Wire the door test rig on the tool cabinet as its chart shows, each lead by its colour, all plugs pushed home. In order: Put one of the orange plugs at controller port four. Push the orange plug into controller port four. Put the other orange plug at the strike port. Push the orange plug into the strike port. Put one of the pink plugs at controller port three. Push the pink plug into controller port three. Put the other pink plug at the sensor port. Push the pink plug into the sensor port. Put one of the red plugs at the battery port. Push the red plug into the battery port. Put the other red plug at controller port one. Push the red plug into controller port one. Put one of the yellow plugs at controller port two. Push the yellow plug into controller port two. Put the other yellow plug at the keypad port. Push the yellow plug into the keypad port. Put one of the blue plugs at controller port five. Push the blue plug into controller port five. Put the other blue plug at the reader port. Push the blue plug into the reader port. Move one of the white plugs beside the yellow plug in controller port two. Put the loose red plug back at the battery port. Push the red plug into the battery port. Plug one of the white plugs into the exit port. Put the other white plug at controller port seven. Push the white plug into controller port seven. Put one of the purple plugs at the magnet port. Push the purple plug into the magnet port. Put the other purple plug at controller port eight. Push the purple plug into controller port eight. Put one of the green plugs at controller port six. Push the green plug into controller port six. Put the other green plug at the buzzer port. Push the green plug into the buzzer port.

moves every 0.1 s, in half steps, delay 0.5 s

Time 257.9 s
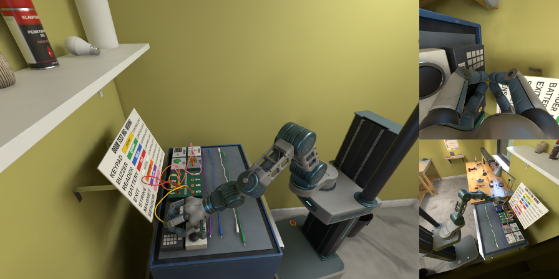C533 R463661354414550492458439567010t500484656i513500657m500513656r482500657e573590385

hold
hold
hold
hold
hold
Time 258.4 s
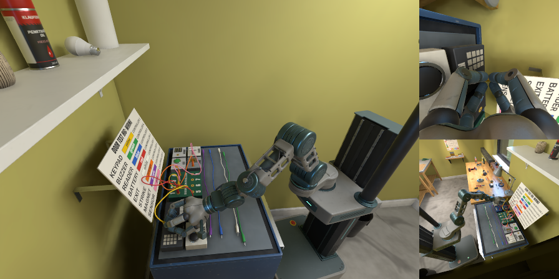C533 R463661354414550492458439567010t500484656i513500656m500513656r482500657e573590385

hold
hold
hold
hold
hold
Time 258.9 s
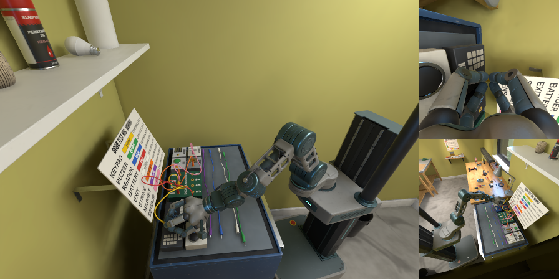C533 R463661354414550492458439567010t500484656i513500657m500513656r482500657e573590385

R502498501
R506496500499500498500
R511494501499500496500
R515492500501500496500
R517492501501500496500
R516494500501500496500
R513498501501502496500
R511500501501502496500
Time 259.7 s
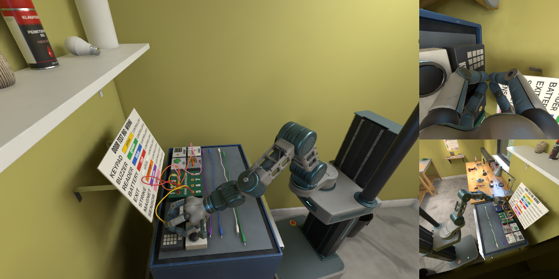C533 R464660354414551492457440567010t500484656i513500657m500513656r482500657e573589385

hold
hold
hold
Rt500506501r507500500
Ri477500486
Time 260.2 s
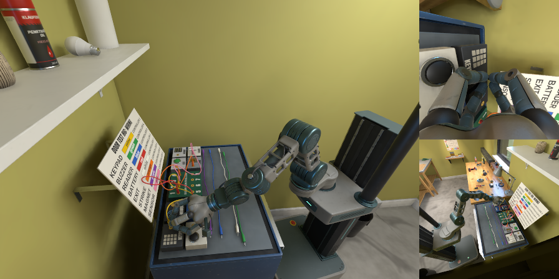C533 R468659354416554493456441567010t500484656i512500656m500513656r482500657e576587386

Rr507500500
hold
Rt500502500i476500485m500476484
hold
hold
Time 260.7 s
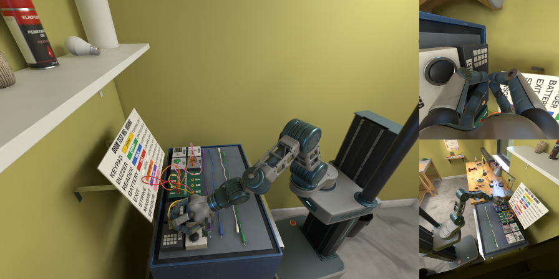C533 R468659354417555493455441567007t500487657i513500657m500513656r485500657e577587386

hold
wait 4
R500502500
R500504500
R500506500
R500508500
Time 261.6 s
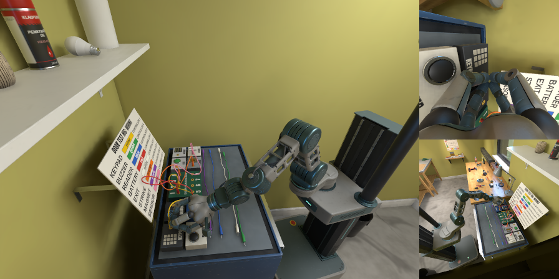C533 R468659354417555493455441567004t500489658i513500657m500512655r488500658e577587386

R500508500
R500510500
hold
R500508500499498498500
hold
hold
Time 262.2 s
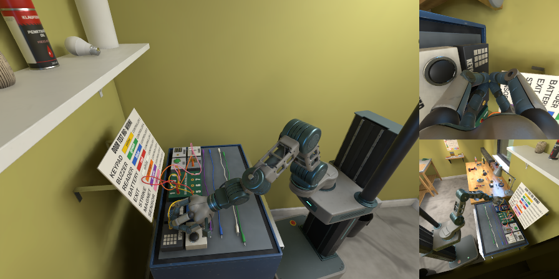C533 R468660354416554493456441567004t500489658i513500657m500512655r488500658e576587386

hold
Rt500488499i511500500m500513502r489500499
Rt500486499i514500500m500517502r488500499
R500500500i516500500m500519503
R500498500i509500501m500509502
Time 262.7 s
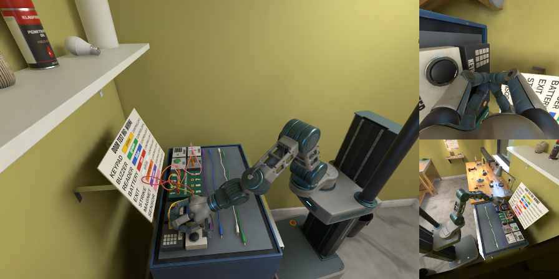C533 R468660354416554492455441567004t500489658i513500657m500512655r488500658e576587386

Ri501500500m500501500
Rt500498501m500497500
hold
hold
R500498500
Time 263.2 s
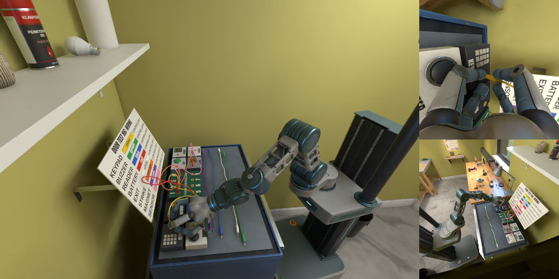C533 R468660354417555492455441567031t500477657i526500657m500527658r477500657e576587387

R500492500t500499500
R500490500501502498500
R498490501502502491500t500501500
R492490500501500481500
R486492502502500470500
R484494500502500462500
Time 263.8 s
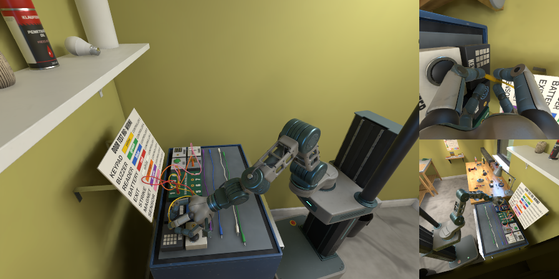C533 R468660354417555492454442567031t500475658i525500657m500525658r476500657e576587387

R481498499502500456500
R481502499503498458500
R483506499503498466500
R488506501502500479500
R496504499499500490500
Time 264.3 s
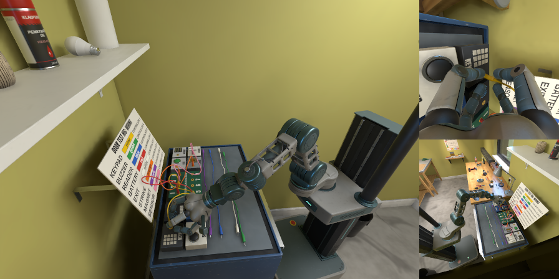C533 R467658354425566493448447567031t500475658i525500657m500525658r476500657e574587388

hold
hold
hold
hold
hold
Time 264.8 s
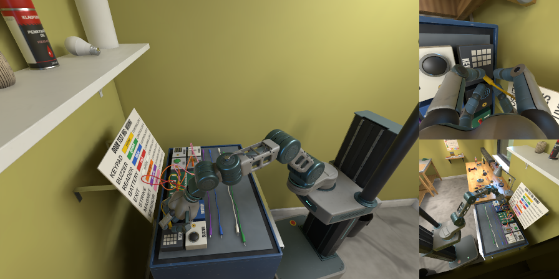C533 R464660354449586496433464565030t500475658i525500657m500525658r476500657e562598386

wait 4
Rm500500499
hold
Rt500503500i499500501m500497500r502500500
Rt500506499i496500500m500496500r505500500
Rt500506499i496500500
Rt500506500i495500500m500496500r505500500
Rt500504500i496500500m500496500r505500500
Rt500504500i496500500m500496500r505500500
Rt500505500i495500500m500496500r505500500
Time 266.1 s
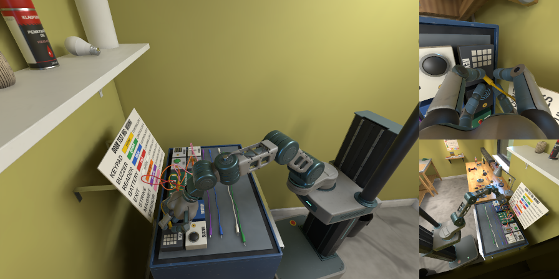C533 R463660354450587495433465565028t500477658i525500657m500523657r476500657e561598386

Rt500505500i495500500m500496500r505500500
Rt500505500i495500500m500496500r505500500
Rt500502499i498500499m500498499r502500499
Rt500514492i480500489m500480489r520500488
Rt500525484i465500476m500465476r535500475
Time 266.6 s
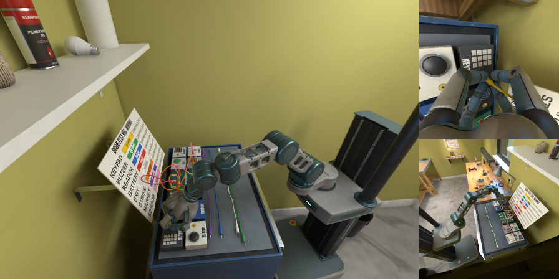C533 R463660354450587495433465565014t500485657i519500657m500518657r484500658e561598386

Rt500530479i458500466m500458466r542500465
Ri460500467m500459467r541500466
hold
R496498501
hold
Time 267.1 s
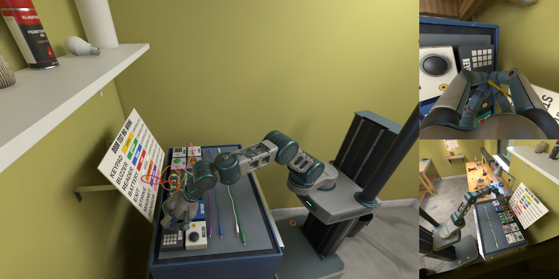C533 R464660353451587495432465565007t500489657i514500657m500515657r488500657e561598386

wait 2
R496502501
R496506501
R496510501
R496516501
R496520501
R494522502
R494526502
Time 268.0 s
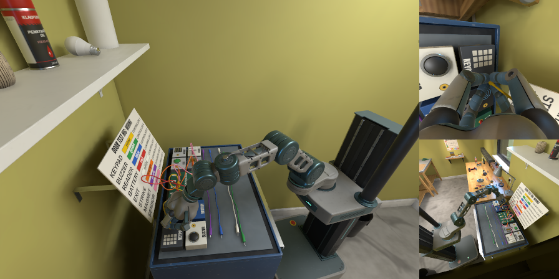C533 R464660354451587495432466565005t500490656i513500657m500514657r489500656e561598386

R494530502
R494530500
R496502499
hold
hold
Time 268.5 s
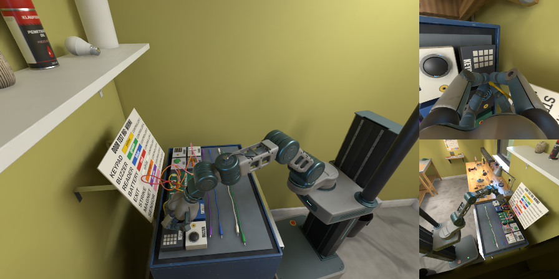C533 R464661354450586494433465565005t500491656i513500657m500514657r489500656e561598386

R496504501
hold
hold
R498502501500500500500
hold
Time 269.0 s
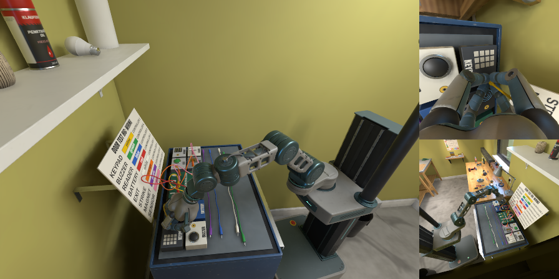C533 R464662353451587495432466565005t500491656i513500657m500514657r490500656e561598386

hold
hold
R500500500500500500500
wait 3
Rt500527481
Rt500522485i466500474m500464473r534500474
Rt500508494i483500489m500481488r516500489
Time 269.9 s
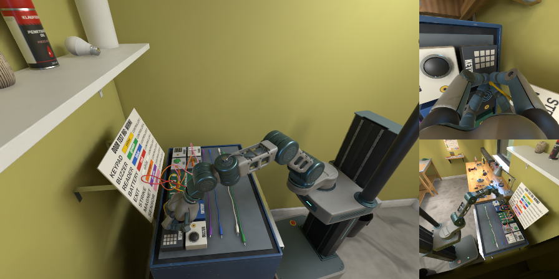C533 R464662354451587495432466565005t500491656i513500657m500514657r490500656e561598386

Rt500493500i501500499m500500498r496500499
Rt500490501i506500500m500505500r491500501
Rt500489502i507500501m500506501r490500502
R500500500t500493502i506500501m500505501r491500502
Rt500499501i503500501r497500501
Ri500500501
Rt500501499i498500499m500498499r502500499
R498498501t500504498i493500497m500493497r507500497
R503488503501500502500t500500499i499500500m500499500r501500500
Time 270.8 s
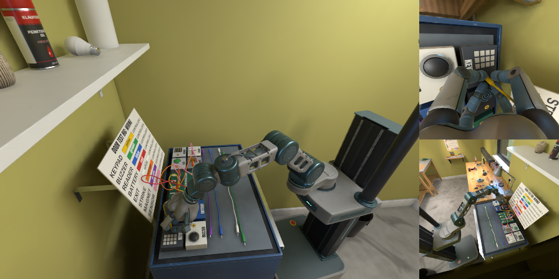C533 R464662353451587495432466565020t500480657i519500657m500519657r481500657e561598386

R513472503t500499501r499500501
R532456503497504497500
R549448503493508491500
R568448506486518485500i501500500m500502501
R588454509477530477500
R598464510473542470500
R598476510470552467500
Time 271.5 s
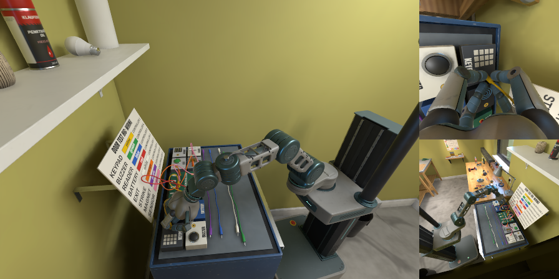C533 R465659354450587495433465565018t500481657i518500657m500518657r482500657e562597387

R588490504470564469500m500499500
R578504503473576472500
R568514500478584475500
R564518499479588479500
R560524498487584477500
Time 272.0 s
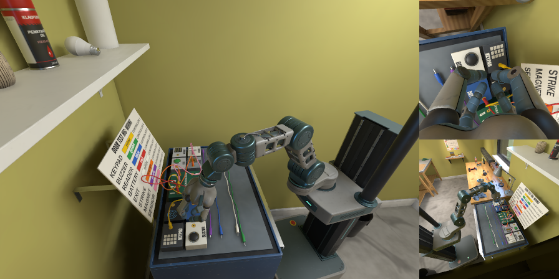C533 R484647355462592490444486582021t500480658i520500657m500520658r481500657e574586393

R555532497494580471500
R545544496503564468500
R531548498510546468500
R518538497510526476500m500501500
R508526500505512488500
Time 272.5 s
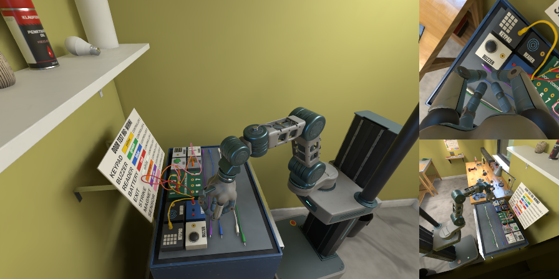C533 R505648356476597489510514599020t500480658i520500657m500519658r481500657e584581397

R504514501501502496500
hold
R498500501
hold
hold
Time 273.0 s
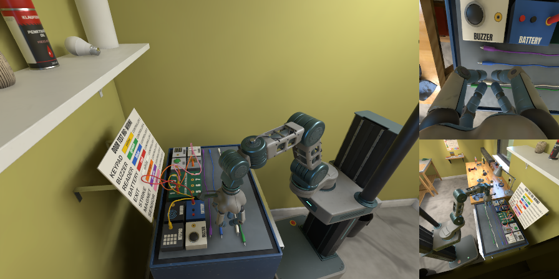C533 R516659356498600499560502580020t500480658i520500657m500519658r481500657e580584391

R500500500
hold
hold
R491510498t500498500i502500500m500502500r497500500
R482520495502502499500
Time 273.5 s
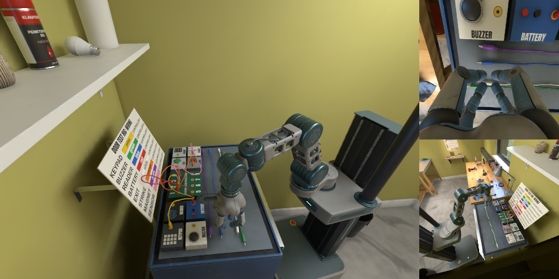C533 R516660356500600500560500580021t500480658i520500657m500520658r481500657e579584391

R473532491i502500500
R470536490
R480534495
R489526499498500501500
R496518501
R498512501
hold
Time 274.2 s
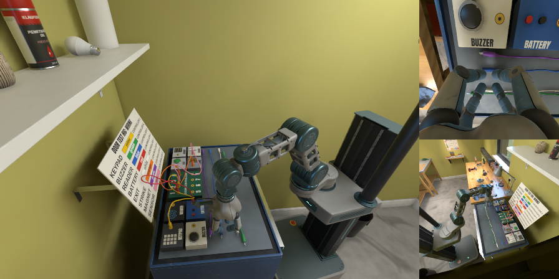C533 R512665355500600501561499579024t500478658i521500657m500522658r478500658e575587389

hold
hold
R502500499t500506500i495500500m500494500r505500500
hold
Rt500506500i495500500m500494500r505500500
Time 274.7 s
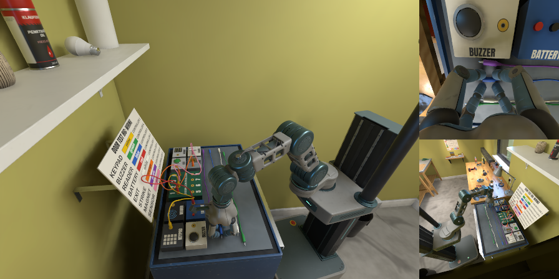C533 R510671354500600500561500579025t500478658i522500658m500522658r478500658e571589387

R501500502t500506500i495500500m500494500r505500500
Rt500501500i495500500m500499500r505500500
Rt500506497i492500496m500491495r508500496
hold
Rt500507497i492500496m500490496r508500496
Ri493500497
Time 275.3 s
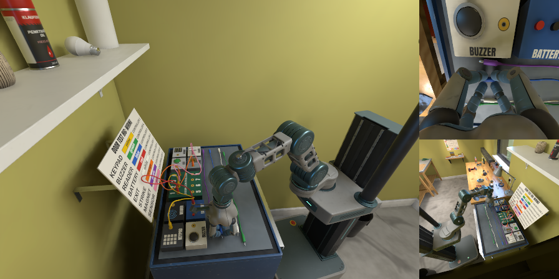C533 R510671354500600500561500579015t500483658i518500658m500517658r482500658e572589387

Rt500506498i492500497m500491497r508500497
R500502500t500506497i491500496m500490495r509500496
R500500500t500507496i490500495m500489494r510500495
R500498500t500508496i489500494m500488493r511500494
R500496500t500509495i487500493m500487492r512500493
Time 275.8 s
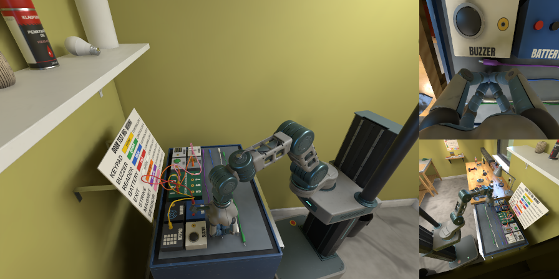C533 R510671354500600500561500579006t500487657i513500656m500513656r487500656e572589388

Ri486500492m500486492r513500492
Rt500510494i485500491m500484491r515500491
hold
Rt500512494i483500490m500482490r517500491
Rt500513493i482500489m500481488r518500489
R500496500i481500489m500480488r519500489
R500490500t500514492i479500488m500479487r520500488
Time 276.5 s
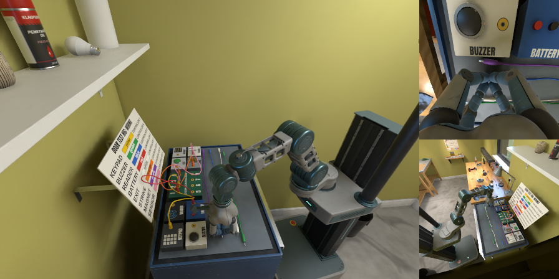C533 R510670354500600500561500579006t500488657i513500657m500512657r487500657e572589388

R501474504497496505500t500515492i478500487m500478486r521500487
R498454509494490514500t500516491i477500486m500477485r522500486
R496436522492474523500i476500484m500476484r523500485
R492426538493454533500t500517490i475500484m500475483r524500484
R488430553500436537500t500518489i474500482m500474482r525500483
R483440565509426541500i473500482m500473482r526500483
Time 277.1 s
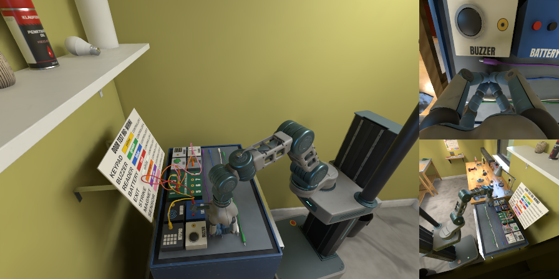C533 R510669354500600500561500579006t500488657i513500657m500512657r487500657e572589388

R477454573520422540500t500519488i472500481m500472480r527500481
R474468578529422538500t500520488i471500480m500471480r528500481
R473476582537424537500t500520487i470500479m500470478r529500479
R471480583544426538500t500521487i469500478m500469478r530500479
R466484578544434539500t500522486i468500477m500468477r531500478
